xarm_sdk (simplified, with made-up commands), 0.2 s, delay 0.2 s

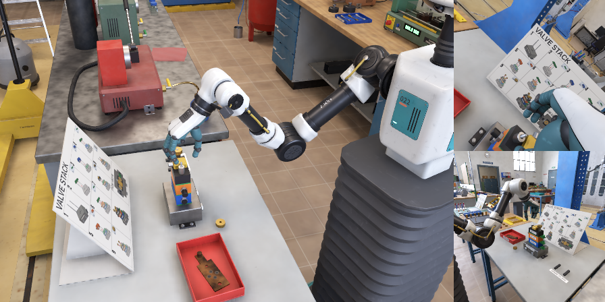R 553 -316 1058, 0 0 -100, 100 -8 0, 44, tips 15 18 124, 24 76 126, 6 76 125, -10 40 66, -21 39 60. Base. Camera 906 539 1725, -41 -71 -58, -88 48 2
arm.set_servo_cartesian([552.6, -316.1, 1058.4, 179.9, 0.2, 85.5])
arm.set_gripper_position(386)
arm.move_thumb(14.9, 17.5, 124.3)
arm.move_index(23.8, 76.0, 125.6)
arm.move_middle(6.2, 76.3, 125.4)
arm.move_ring(-10.2, 40.1, 66.3)
arm.move_little(-21.1, 39.3, 59.6)
base.move(0.0, 0.0, 0.0)

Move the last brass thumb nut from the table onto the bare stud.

arm.set_servo_cartesian([532.0, -246.7, 1005.8, 180.2, -0.2, 99.2])
arm.set_gripper_position(389)
arm.move_thumb(14.6, 17.8, 124.3)
arm.move_index(23.7, 76.1, 125.6)
arm.move_middle(6.1, 76.4, 125.4)
arm.move_ring(-10.1, 40.2, 65.8)
arm.move_little(-20.7, 39.4, 59.7)
base.move(0.0, 0.2, 0.0)
